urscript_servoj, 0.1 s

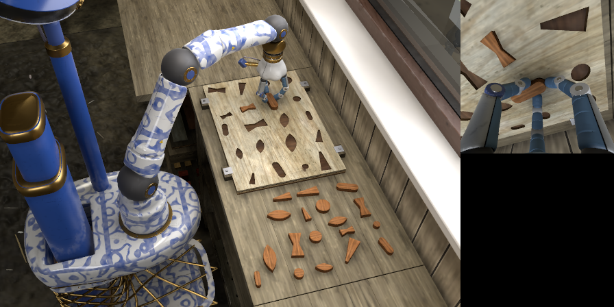R joints -36 28 -13 73 6 80 -11, 512 241 836, -1 0 -100, 82 58 -1, 27, tips 0 -21 147, 20 12 146, -18 11 147. Torso joints 273. Base. Camera 90 -921 1943, 16 64 -75, 97 -25 0
servoj([-0.6314, 0.4939, -0.2220, 1.2774, 0.1125, 1.3901, -0.1992])
rq_move(206)
set_thumb([0.000, -0.021, 0.147])
set_index([0.020, 0.012, 0.146])
set_middle([-0.018, 0.011, 0.147])
set_torso([0.273])
set_base([0.000, 0.000, 0.0000])

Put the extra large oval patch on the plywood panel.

servoj([-0.6315, 0.4954, -0.2210, 1.2887, 0.1125, 1.3764, -0.1995])
rq_move(233)
set_thumb([0.000, -0.019, 0.147])
set_middle([-0.015, 0.007, 0.145])
